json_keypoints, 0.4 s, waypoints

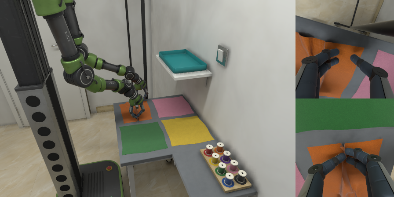R 399 33 32, 0 0 -100, -100 0 0, 0, tips 0 -6 142, 12 8 144, -12 9 145. L 460 232 37, 0 0 -100, 99 16 0, 25, tips 0 22 145, 12 -21 146, -12 -20 146. Base. Camera 263 -1042 777, 17 85 -50, 98 -21 -3
{"right": {"points": [399.3, 32.8, 152.2, 409.3, 32.7, 32.2, 389.3, 32.7, 32.2], "thumb": [0.0, -6.3, 142.2], "index": [11.5, 8.5, 144.3], "middle": [-11.5, 9.1, 144.9]}, "left": {"points": [460.8, 232.5, 156.7, 482.5, 235.8, 36.6, 438.3, 228.4, 36.8], "thumb": [0.0, 21.6, 145.4], "index": [11.5, -20.6, 146.1], "middle": [-11.5, -20.1, 146.4]}, "base": [0.0, 0.0, 0.000]}

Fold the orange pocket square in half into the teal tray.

{"right": {"points": [398.9, 32.5, 152.3, 409.0, 32.4, 32.3, 389.0, 32.6, 32.3], "thumb": [0.0, 7.4, 135.3], "index": [11.5, -1.8, 139.9], "middle": [-11.5, -2.2, 140.1]}, "left": {"points": [463.4, 232.0, 139.4, 485.8, 235.4, 19.5, 441.7, 228.4, 19.4], "thumb": [0.0, 22.2, 145.6], "index": [11.5, -20.7, 146.0], "middle": [-11.5, -19.6, 146.5]}, "base": [-0.1, -0.4, 0.000]}
